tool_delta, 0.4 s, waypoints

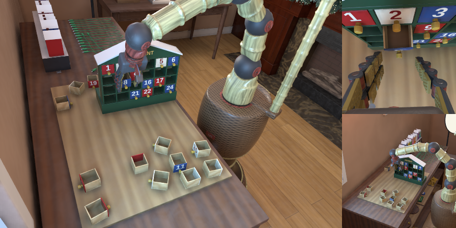R -114 574 830, -18 90 39, 91 0 41, 59. Camera 778, 7 65 76, 99 -11 0

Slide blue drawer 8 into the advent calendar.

R506519501499499500500
